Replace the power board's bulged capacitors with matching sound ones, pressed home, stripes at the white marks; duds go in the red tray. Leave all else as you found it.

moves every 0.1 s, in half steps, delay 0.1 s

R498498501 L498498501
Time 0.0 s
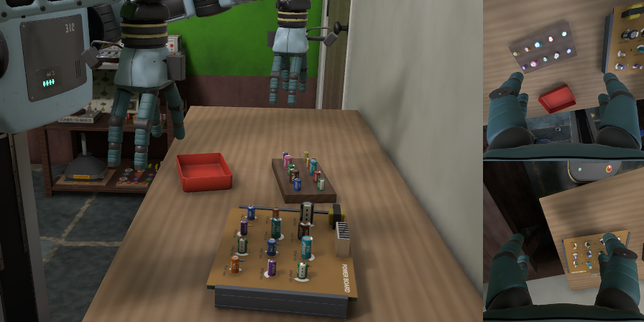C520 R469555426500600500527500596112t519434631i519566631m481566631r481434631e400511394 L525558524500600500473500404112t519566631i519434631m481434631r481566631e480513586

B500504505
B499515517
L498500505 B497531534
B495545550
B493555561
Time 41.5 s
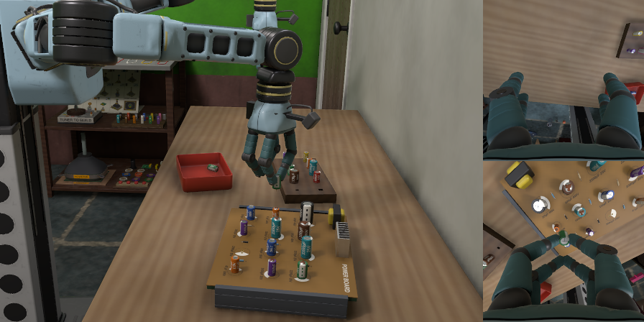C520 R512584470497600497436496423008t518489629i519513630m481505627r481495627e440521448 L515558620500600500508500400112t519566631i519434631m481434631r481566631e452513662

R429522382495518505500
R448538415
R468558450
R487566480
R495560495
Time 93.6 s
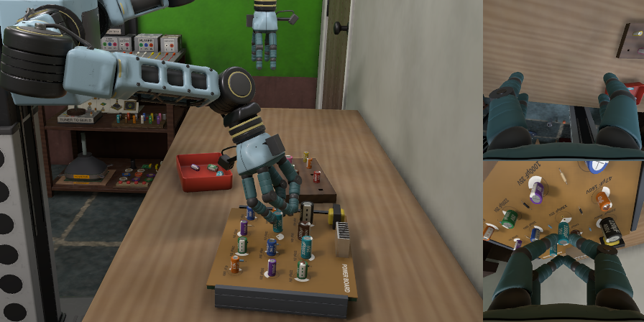C520 R519593456542586472562495579011t519487631i519513631m481505628r481494628e426530442 L515558620500600500508500400112t519566631i519434631m481434631r481566631e452513662

R497508509491512509500t500512495i500480491
R499508506
R498508502m500491495e511506502
R498506500
hold
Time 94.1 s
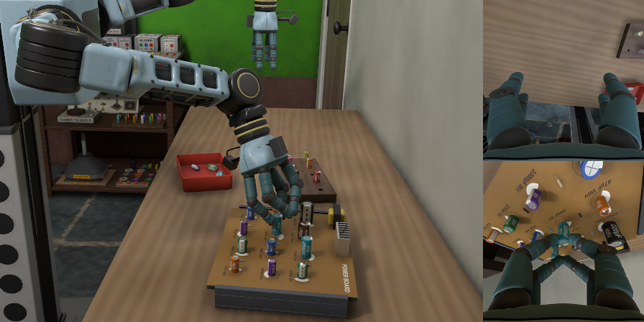C520 R519595457537587466566501575011t519487631i519513631m481505628r481494628e431529443 L516558620500600500508500400112t519566631i519434631m481434631r481566631e452513662

R498502500t500515494i500476488m500486493r500514493
Rt500518492i500472485m500483490r500518490
Rt500520489i500469481m500479487r500521486
Rt500523488i500466478m500476484r500524484
Rt500524487i500463475m500474482r500527481
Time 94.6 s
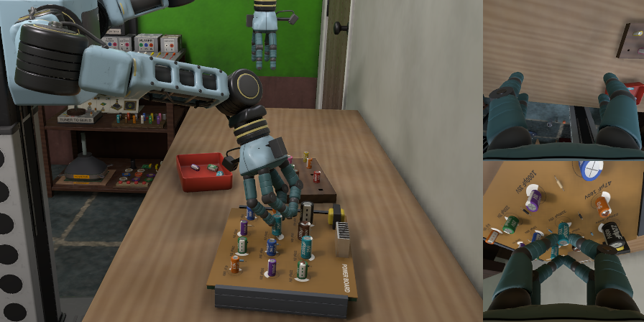C520 R519595457537587466566501575010t519487631i519513631m481505628r481495628e431529443 L515558620500600500508500400112t519566631i519434631m481434631r481566631e452514662

Rt500526485i500460471m500471478r500530478
Ri500460470m500471477r500530477
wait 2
R498498500502500500500t500527484m500470477
R498496500504500501500i500459469r500530476
hold
R496498501t500522488i500464477m500476483r500525483
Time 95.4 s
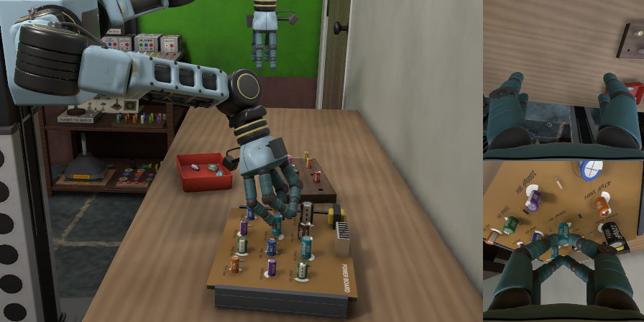C520 R519595457536587467566501575009t519488630i519513631m481505627r481495628e431529443 L515558620500600500508500400112t519566631i519434631m481434631r481566631e452514662

R496500501t500517492i500472484m500483490r500517489
R498504500t500512495i499478489m500489494r500511494
hold
Rt500515494i499475487m500487493r500514492
Rt500519491i499471483m500481489r500519488
Rt500522489i499467479m500477485r500524485
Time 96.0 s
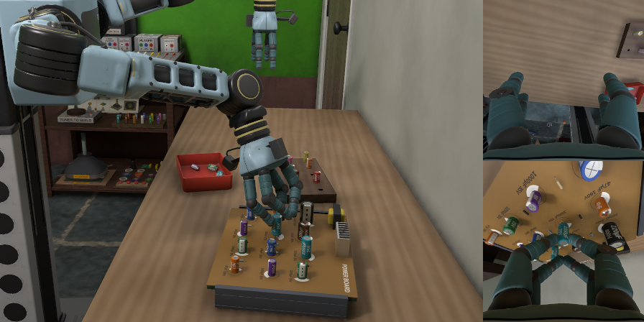C520 R519596457536588468566500575010t519487631i519513631m481505628r481494628e431529443 L515558620500600500508500400112t519566631i519434631m481434631r481566631e452514662

Rt500525487i500463475m500474482r500527481
Rt500527485i500460471m500471478r500530477
Rt500529482i500458467m500468474r500532473
Rr500532474
Rt500528483m500469475
Rt500529483i500457466m500468474r500533473
Rt500529482i500457465m500467473r500533472
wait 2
R498504500
R500508498
R500512498
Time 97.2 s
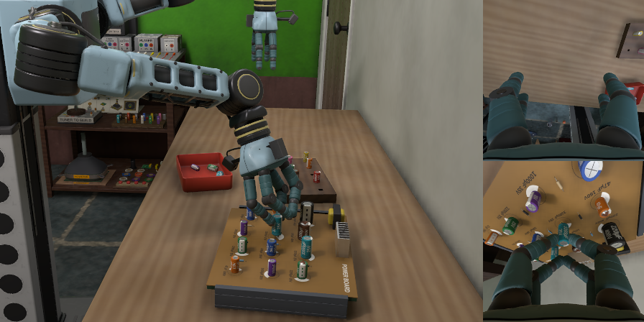C520 R519596457536588468566500575009t518488630i519513630m481504627r481495628e431529443 L515558620500600500508500400112t519566631i519434631m481434631r481566631e452514662

R502514498
R502518498i499456464m500467472r500534471
R501520496
R501524496t501530481i499455462m500466470r500535470
R501526494t501531479m500465469r500535468
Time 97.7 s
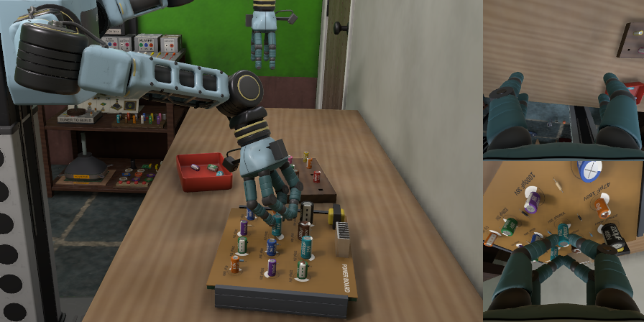C520 R519596457536588468566500575009t518488630i519513630m481504627r481495628e432529444 L515558620500600500508500400112t519566631i519434631m481434631r481566631e452514661

R501530494t501532479i500454461m500465468r500536467
R501532492t500532478i500453459m500464466r500537465
Rt500533477i500452455m500462463r500538462
Rt500534477i500451453m500461461r500539461
Rt501534476i500449449m500460458r500540457
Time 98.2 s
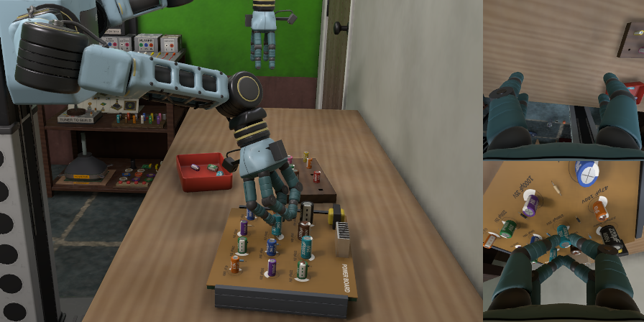C520 R519597458536588468566500575008t518490628i519514631m481504627r481495628e432530444 L515558621500600500508500400112t519566631i519434631m481434631r481566631e452514661

Rt501534475i500449448m500460457r500541456
hold
R501524492
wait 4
R501526492
R498528490
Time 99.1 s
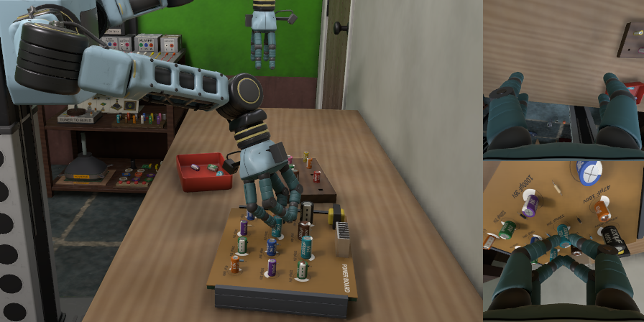C520 R519598457536588469566499575008t518490628i519514631m481504627r481495628e432530444 L515558621500600500508500400112t519566631i519434631m481434631r481566631e452514661

R498530490
R498532490
hold
R501532492
R501532492
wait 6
R499532492
hold
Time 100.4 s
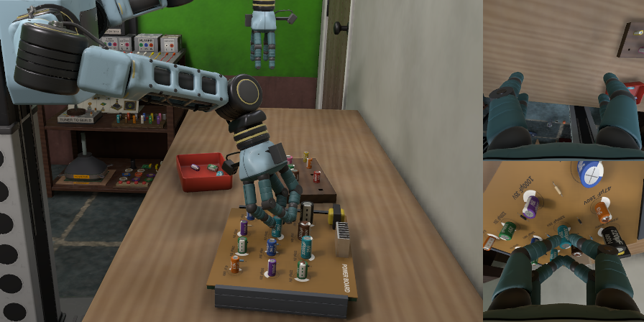C520 R519598457536588469566499575007t518490627i519514631m481504627r481495628e432530444 L515558621500600500508500400112t519566631i519434631m481434631r481566631e452514661

hold
R501532492
Rt501525482i500459458m500461459r500540458
Rt500521487i500461463m500463465r500537464
Rt500490509i500507504m500506504r500494504
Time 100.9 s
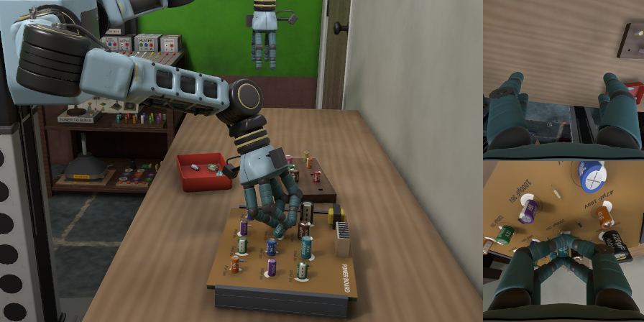C520 R519600457536588468566500575000t519499623i519506628m481504627r481495627e432530444 L515558621500600500508500400112t519566631i519434631m481434631r481566631e452514661

Rt500490508i500507503
Rt500490506i500497500m500500501r500500501
R499516492t500494503i500489496m500494498r500507497
R497514494t500495503i500487495m500493497r500508497
R493508497t500496503i500488495m500492497r500509496e496510499 Le500498500
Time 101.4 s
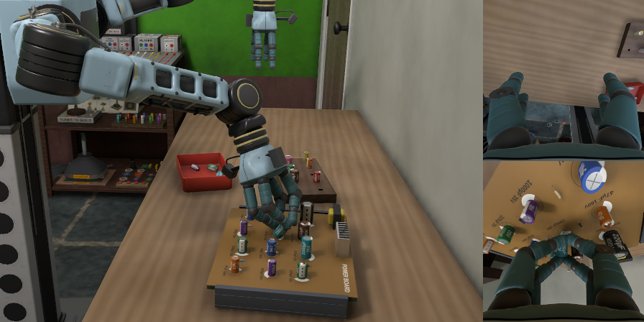C520 R519600457536587468566500575000t519498625i519511631m481506629r481493630e432530444 L515558621500600500508500400112t519566631i519434631m481434631r481566631e452514661

R490506500t500497503i500488495m500491496r500510496e496512499
R488502502t499498502i500487494m500490496r500512495e494510499
R486500504t499500501i500486493m500489495r500513494e496508499
R487500506t500502500i500485492m500488494r500514493e496508499 Le502504500
Rt500494504i500504501m500506502r500496502
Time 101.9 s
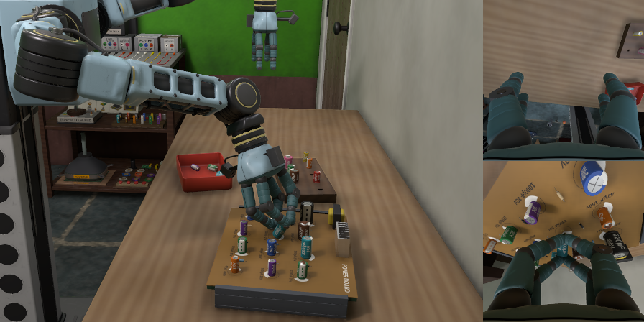C520 R518599457536587468566500575000t519495627i519507630m481505629r481494630e431532443 L515558620500600500508500400112t519566631i519434631m481434631r481566631e452513662

Ri500504501
Rm500507503
Rm500506503r500496501
Rm500507503
Rm500507503r500495501
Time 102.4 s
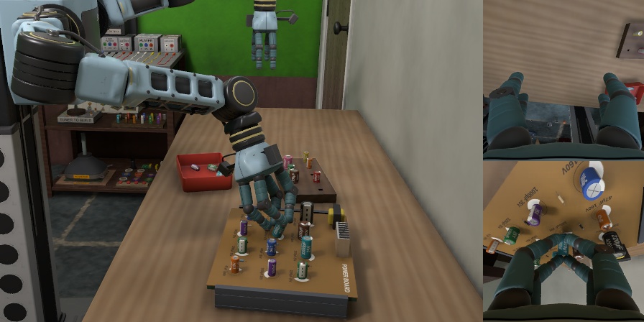C520 R517599458536587467566500575004t519490631i519510631m481507629r481493630e430532443 L515558620500600500508500400112t519566631i519434631m481434631r481566631e452514662

Rm500508503r500495502
Rr500494502
R493502505m500508503
R491500509m500508503r500493503e500508500 Le502500498
R488498512m500508503e496512501
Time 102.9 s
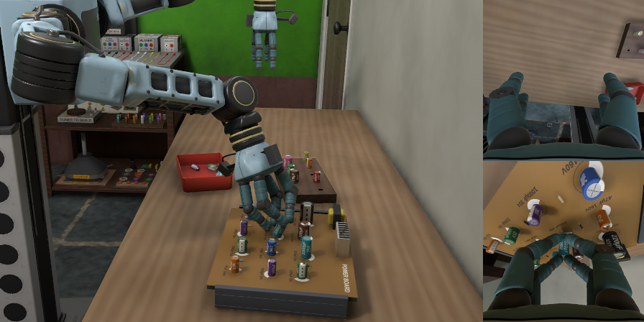C520 R517599458536587467566500575004t519490631i519510631m481508630r481492630e430532443 L515558620500600500508500400112t519566631i519434631m481434631r481566631e452514662

R488496512m500503501r500500501e498516502
R487496510r500503499e496514501
R489496510m500497499e496514501
Rm500495499
R495498505m500494498
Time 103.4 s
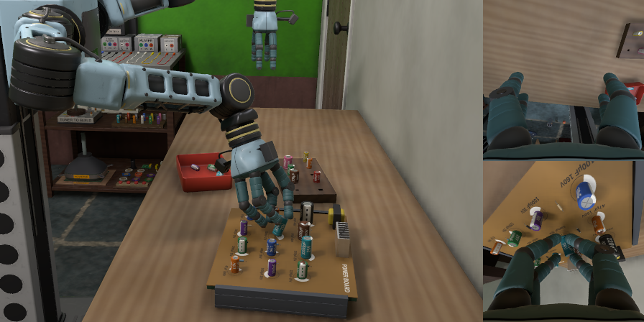C520 R515598460536588468566500575004t519490631i519510631m481518633r481488632e429535442 L515558620500600500508500400112t519566631i519434631m481434631r481566631e452514662

Rm500494498
Rm500494498
Rm500494498
hold
Rm500496499
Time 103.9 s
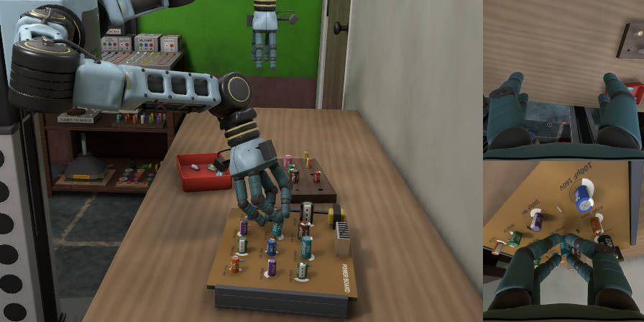C520 R515598461536588468566500575004t519490631i519510631m481512631r481489631e428535442 L515558620500600500508500400112t519566631i519434631m481434631r481566631e452514662

hold
Rm500497499
hold
hold
R494500499
R492500499m500498500
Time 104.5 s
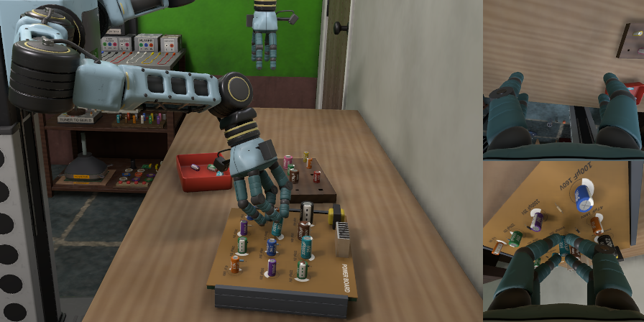C520 R515598461536587468566500575004t519490631i519510631m481510631r481489631e428535442 L515558620500600500508500400112t519566631i519434631m481434631r481566631e452514662

R489500498
R489500498r500501499
Rr500501500
Rm500499500
R496502501
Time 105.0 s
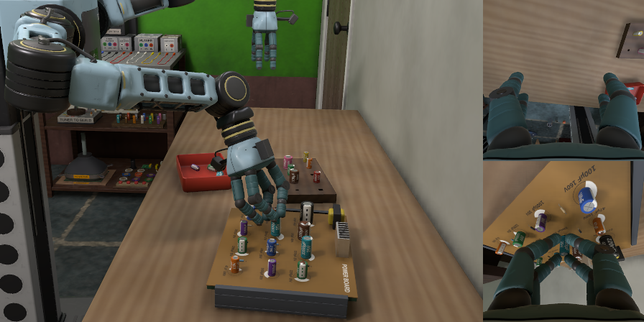C520 R513597460536587468566500575004t519490631i519510631m481508630r481490631e427535442 L515558620500600500508500400112t519566631i519434631m481434631r481566631e452514662

Rm500501501
hold
Rm500502501
Rt500505500i500496501r500506500
R500504500
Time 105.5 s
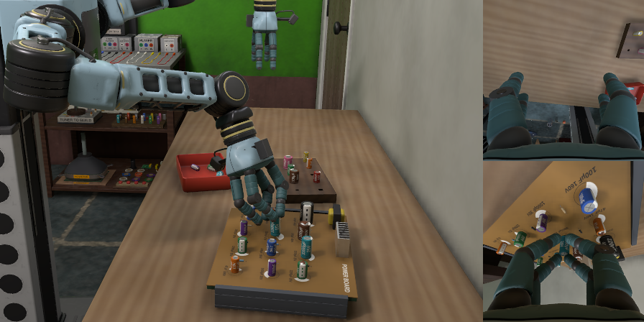C520 R513597460536587468566500575004t519490631i519510631m481508631r481490631e427535442 L515558620500600500508500400112t519566631i519434631m481434631r481566631e452514662

R500506502t500506500i500495500
Rt500504498i500493497m500494498r500507497
Rt500518490i500473483m500472485r500527483
Rt500514492i500479488m500477489r500521488
Rt500506497i500489495m500488495r500510495
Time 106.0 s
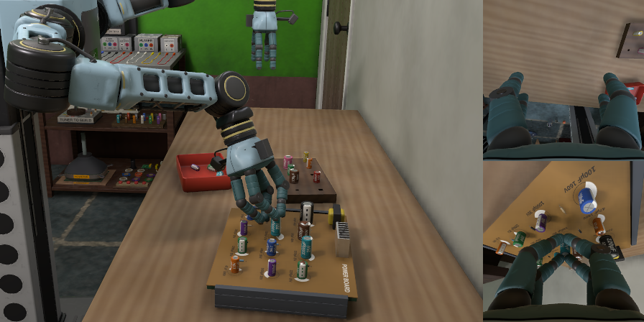C520 R513597460536587467566500575000t519495631i519506631m481508631r481495631e427535442 L515558620500600500508500400112t519566631i519434631m481434631r481566631e452514662

Rt500501499i500496498m500494498r500505498
Ri500496498
Ri500496498r500505498
Rt500502499i500496498
R498508500
R500510500
R500512500e505510503
R500514500e505512503
Rt500502499i500497498r500504498
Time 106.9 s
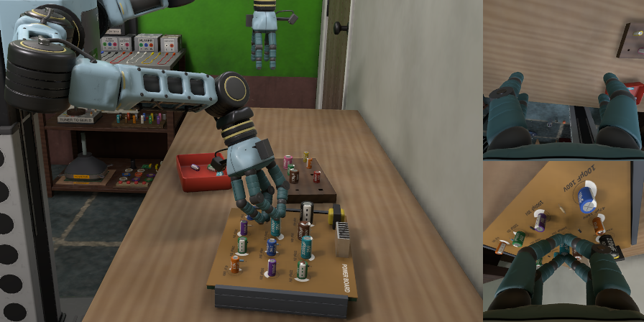C520 R513597460537587467566500575000t519494631i519507631m481508631r481495631e427535442 L515558620500600500508500400112t519566631i519434631m481434631r481566631e452514662

R498516500
hold
R498514500
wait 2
R498516500
R498518498
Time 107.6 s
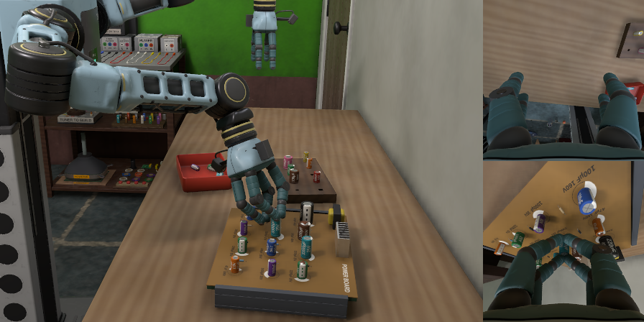C520 R514598460537587467566500575000t519494630i519507630m481508630r481494630e427536442 L515558620500600500508500400112t519566631i519434631m481434631r481566631e452514662

R498520498
R498522498
R498524498m500495499
hold
R498522498
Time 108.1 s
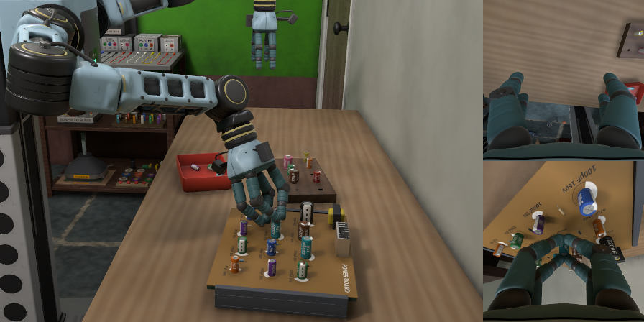C520 R514599460538587467566500575000t519494630i519507630m481507630r481494630e428536442 L515558620500600500508500400112t519566631i519434631m481434631r481566631e452514662

hold
hold
R498500498
R500476498
R507446493503496504500
R516426487500490500500t500501499m500496498
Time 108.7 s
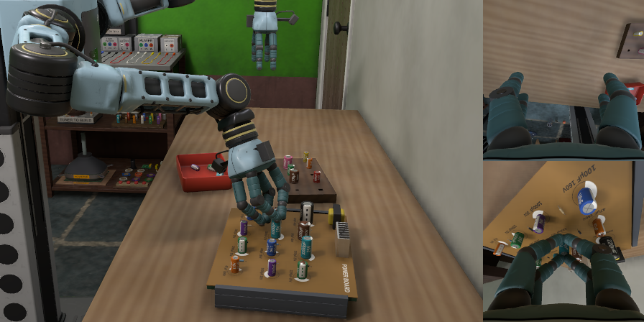C520 R514597460536587467566500575000t519494630i519507630m481507631r481494631e428536442 L516559620500600500508500400112t519566631i519434631m481434631r481566631e452514662

R522444482500486498500t500497500i500501499m500501499r500500499
R525480482497484496500t500489501i500509501m500509500r500491501
R520504487t500485501i500515501m500514500r500485500
Rt500487501r500486501
Rt500493500
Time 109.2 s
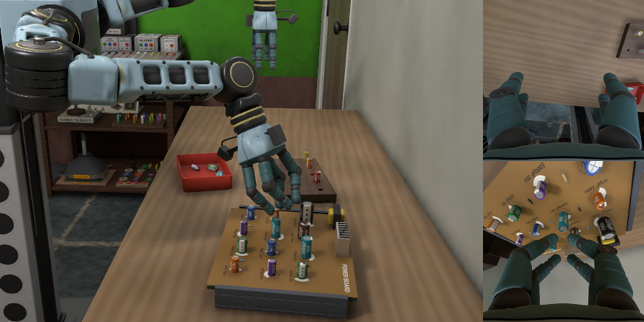C520 R519590457540587470559500580017t519483631i519516631m481516631r481485631e427535442 L515558620500600500508500400112t519566631i519434631m481434631r481566631e452514662

Ri500503500r500496500
Rm500501500
R498500500
Rt500501500
Ri500499500
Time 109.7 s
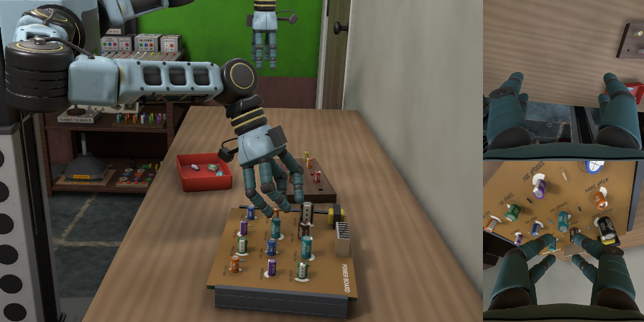C520 R519591457540587470559500581027t519478631i519521631m481521631r481479631e427535442 L515558620500600500508500400112t519566631i519434631m481434631r481566631e452514662

hold
hold
R498512500500498500500
R500526500
R500534500
R498532502
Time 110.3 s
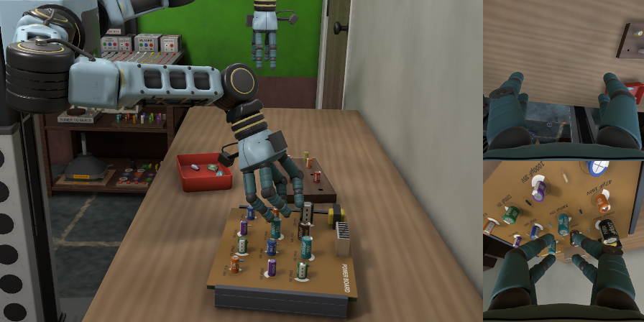C520 R519593456540587470559500581025t519479631i519521631m481521631r481479631e427535442 L515558620500600500508500400112t519566631i519434631m481434631r481566631e452514662

R496522503
hold
hold
R498498500t500505500i500495500m500496500r500505500
hold
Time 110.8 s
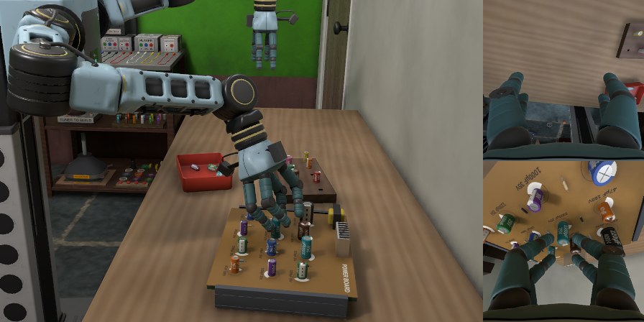C520 R519597457540587471559500581025t519479631i519521631m481521631r481479631e428536442 L515558620500600500508500400112t519566631i519434631m481434631r481566631e452514662

Rt500505500i500495500m500496500r500505500
Rt500505500i500495500m500496500r500505500
Ri500496500m500496500r500504500
Rt500500499i500499500m500496500
Rt500507497i500488496m500491497r500510496
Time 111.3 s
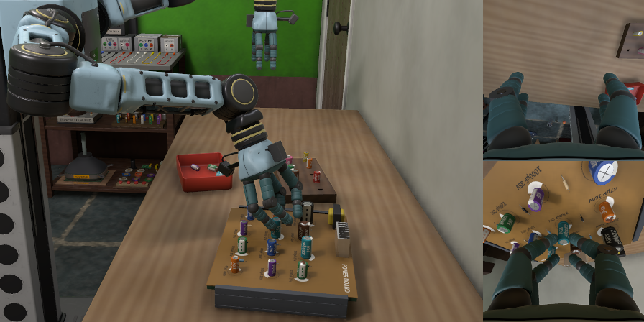C520 R519597456540587471559500581014t519485632i519515632m481516631r481486631e428536442 L515558620500600500508500400112t519566631i519434631m481434631r481566631e452514662

Rt500520490i500470483m500474485r500527484
Rt500529483i500459470m500463473r500538472
Rt500526485i500462474m500472480r500528479
Rt500524487i500464476m500475483r500525483
Rt500523488i500465477m500476484r500524484
hold
Ri500466478m500477485r500523484
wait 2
Rt500522489i500466479m500477486r500523485
R496496503r500522485
hold
Ri500467479
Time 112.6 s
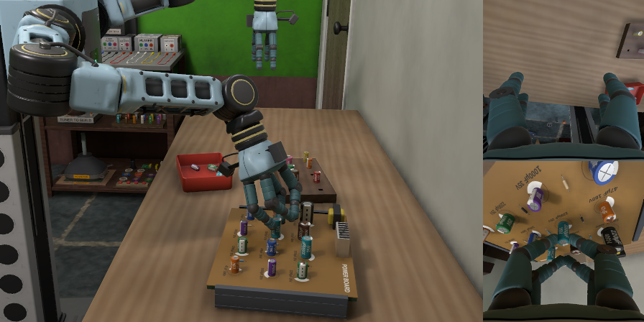C520 R519597456541587471558500581010t519487630i519513631m481506627r481496627e427536442 L515558620500600500508500400112t519566631i519434631m481434631r481566631e452514662

hold
hold
R496492503t500521490i500467480m500478486r500521486
hold
R496490503
hold
Ri500468481m500479487r500521487
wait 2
Rt500520491i500469482m500481488r500519488
Rt500519491i500470482m500481489
Rr500518489
Rt500518491i500471483m500482489
Rt500518492m500483490r500517490
Ri500472484
hold
Rr500516490
R497494505t500509497i500485494m500491496r500508496
Rt500500499i500499500m500501500r500501500
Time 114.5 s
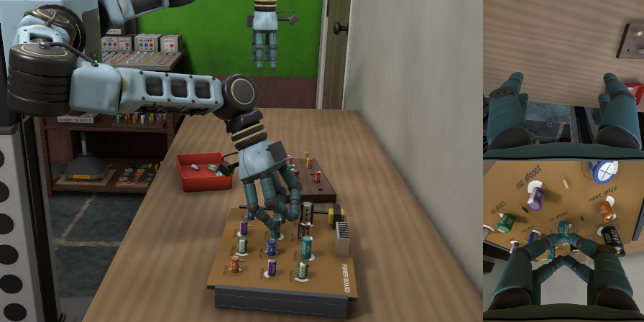C520 R519597456541586470558500581011t519486631i519513631m481506627r481496627e427536442 L516558620500600500508500400112t519566631i519434631m481434631r481566631e452514662

Rt500498500i500502500m500502500r500498500
R496496503t500496500i500504500m500504500r500496500
Rt500495500i500506499m500506501r500491501
Rt500494500m500508502r500489502
Rt500497500m500509502r500490502
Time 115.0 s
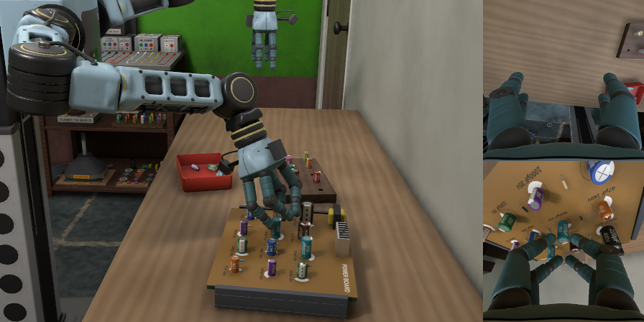C520 R519596457541586470559500581021t519481631i519518631m481511628r481490628e427536442 L515558620500600500508500400112t519566631i519434631m481434631r481566631e452514662

Rm500507502r500493502
Rt500501500r500495501
Rm500503501r500497501
R498488502r500498501
R498472502
R510456500503488504500
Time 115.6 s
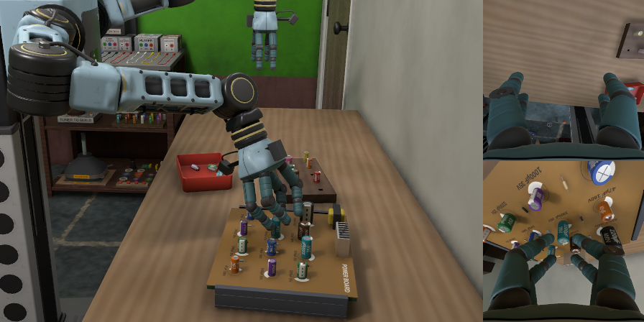C520 R519596457540587471559500581025t519479631i519521631m481520631r481480631e427536442 L515558620500600500508500400112t519566631i519434631m481434631r481566631e452514662

R528448500506466509500
R548456498509444517500t500498500i500502500m500502500r500498500
R561476498509428521500
R559496501509430521500m500502500
R547512501504444515500
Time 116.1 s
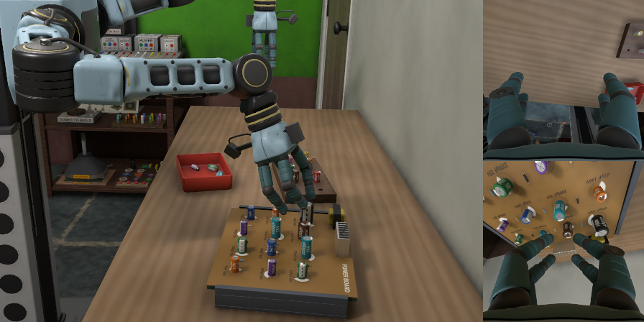C520 R526588457539591485536501593027t519478631i519522631m481521631r481479631e431536443 L515558620500600500508500400112t519566631i519434631m481434631r481566631e452514662

R529516502502464510500
hold
hold
hold
R498498502
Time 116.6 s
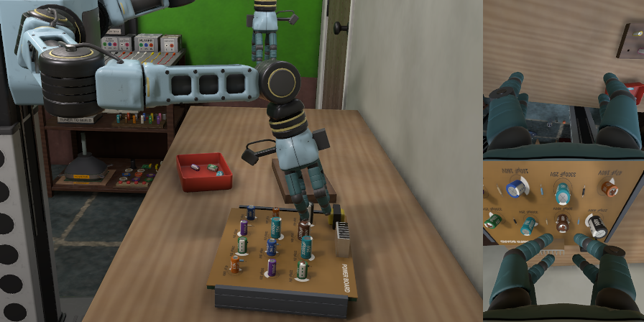C520 R532591457534594497510500599029t519478631i519523631m481522631r481478631e437538446 L515558620500600500508500400112t519566631i519434631m481434631r481566631e452514662

hold
hold
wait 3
R496516501
R498532500
R498544498
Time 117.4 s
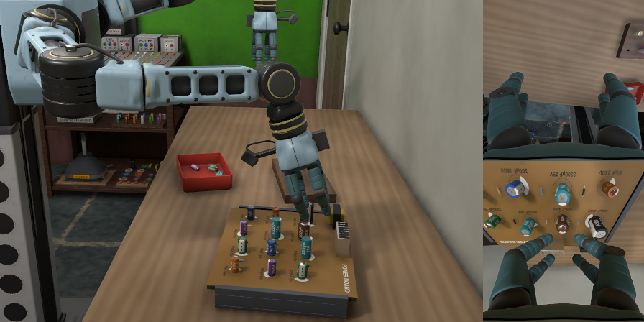C520 R532592457534594496510500599029t519478631i519523631m481522631r481478631e437538446 L515558620500600500508500400112t519566631i519434631m481434631r481566631e452514662

R498540500
R496526501
hold
hold
R498498502t500505500i500496500m500495500r500505500
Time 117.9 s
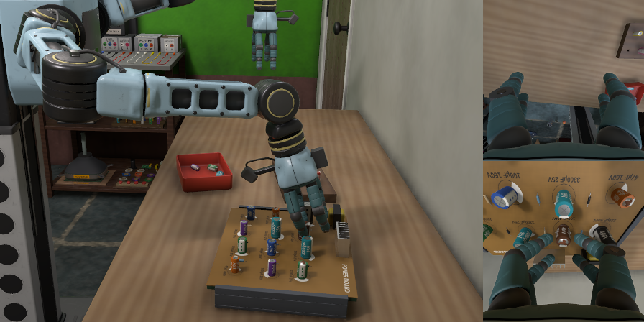C520 R532599456534594496510500599029t519478631i519523631m481522631r481478631e438539447 L515558620500600500508500400112t519566631i519434631m481434631r481566631e452514662

hold
Ri500496500r500505500
Rt500505500i500496500m500495500r500505500
Ri500496500
Rt499500500i500496500
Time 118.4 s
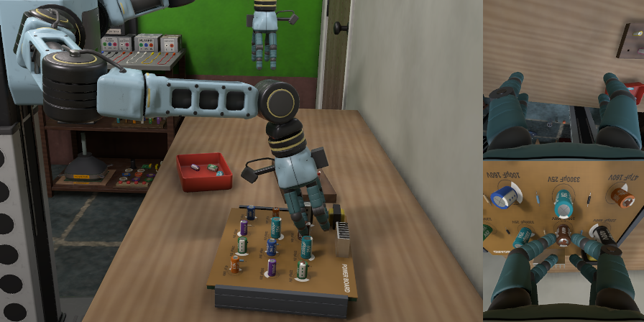C520 R532599457534594496510500599019t519483631i519518631m481516631r481484631e438539447 L515558620500600500508500400112t519566631i519434631m481434631r481566631e452514662

Rt500511495i500484493m500484493r500516493
Rt500521489i500469483m500471483r500530483
Rt500524487i500466479m500469480r500532479
Rt500521489i500469482m500479486r500522486
Rt500521490m500479487
Rr500521487
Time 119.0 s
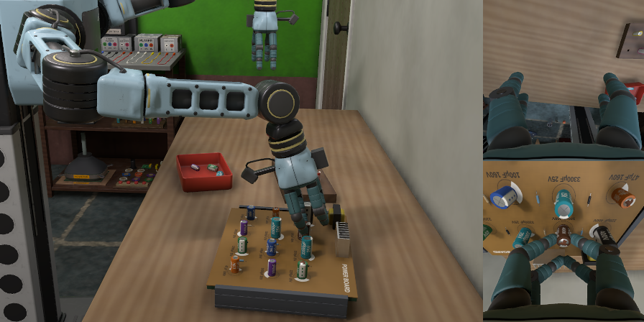C520 R532599456534594496510500599014t519485630i519516630m481505627r481495627e438540447 L516558620500600500508500400112t519566631i519434631m481434631r481566631e452514662

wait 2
R496494503t500520491i500469483m500480488
R496490503
R497490505494502501500
R497490507488506502500i500470484r500520488
R497490509488506502500i500471484m500481489r500519489
R497490507494502501500t500519492i500472485m500482490r500518489
R496492499510496498500
R495490493524490498500t500518492i500473486m500483490r500517490
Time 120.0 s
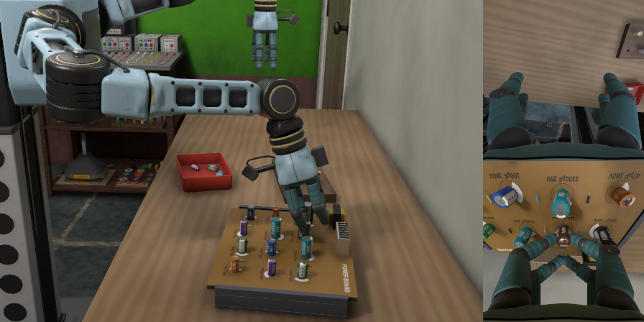C520 R532599457533594491512506599014t519485630i519516630m481505627r481495627e439540447 L516558620500600500508500400112t519566631i519434631m481434631r481566631e452514662

R495490493524492496500t500517492i500474487m500484491r500516491
R497490496514496498500t500516493i500476488m500486492r500514492
R497490507492504501500m500487493
R498490512476508504500t499515494i500477489r500513493
R498490512474508502500
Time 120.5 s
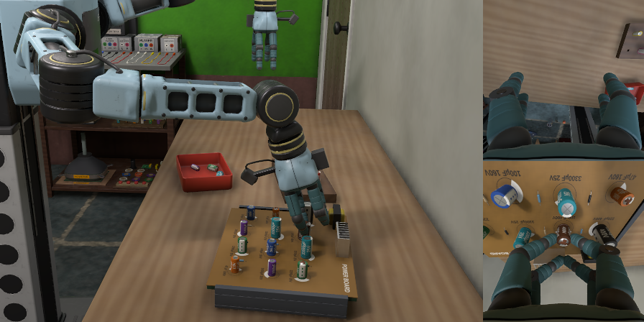C520 R532598456535594503508494599015t519485630i519516631m481506627r481495627e437539446 L516558620500600500508500400112t519566631i519434631m481434631r481566631e452514662

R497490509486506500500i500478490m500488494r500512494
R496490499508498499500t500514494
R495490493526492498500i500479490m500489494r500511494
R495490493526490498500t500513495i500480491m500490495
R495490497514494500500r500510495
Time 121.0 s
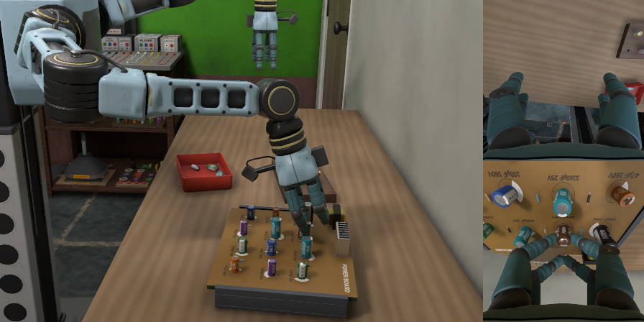C520 R532598456534594496510500599015t519485631i519516631m481506627r481495628e437539447 L516558620500600500508500400112t519566631i519434631m481434631r481566631e452514662

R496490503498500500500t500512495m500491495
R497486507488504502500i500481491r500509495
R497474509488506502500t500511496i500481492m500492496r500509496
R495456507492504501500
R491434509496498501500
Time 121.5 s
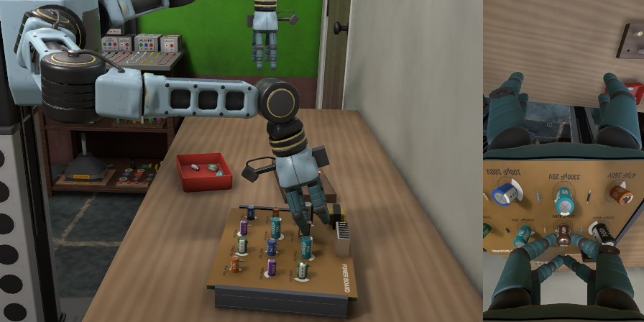C520 R533598456535594499509497600015t519485631i519516631m481506627r481495628e437539446 L516558620500600500508500400112t519566631i519434631m481434631r481566631e452514662

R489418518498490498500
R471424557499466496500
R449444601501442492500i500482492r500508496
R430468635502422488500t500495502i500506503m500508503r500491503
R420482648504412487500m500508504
